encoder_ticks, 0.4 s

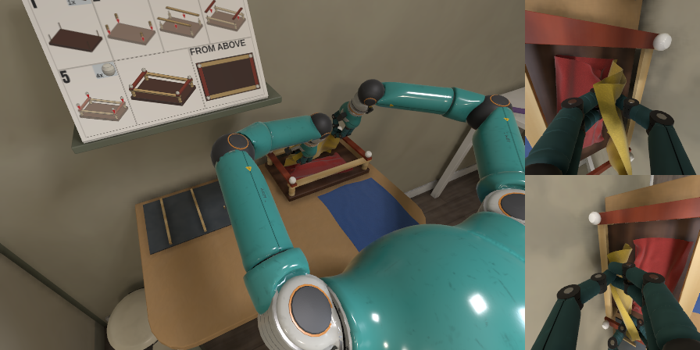R joints 114 72 -73 101 -104 75 55, 641 -211 154, 50 1 -86, -86 -5 -50, 0, tips 0 -4 143, 12 2 144, -12 4 145. L joints 130 34 -94 85 -104 68 87, 622 -54 100, 50 -5 -86, 86 5 50, 0, tips 0 10 143, 12 -2 145, -12 -2 145. Torso joints 379. Base. Camera -29 322 719, 68 -24 -69, -36 -93 -3
3344,2863,1214,3192,863,2902,2674,0,0,-4,143,12,2,144,-12,4,145,3524,2430,981,3010,868,2821,3038,0,0,10,143,12,-2,145,-12,-2,145,379,0,0,2048

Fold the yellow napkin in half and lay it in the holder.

3352,2858,1218,3183,869,2910,2668,0,0,2,140,12,-2,142,-12,-2,142,3524,2430,981,3010,868,2821,3038,0,0,3,140,12,4,142,-12,4,142,379,0,0,2048
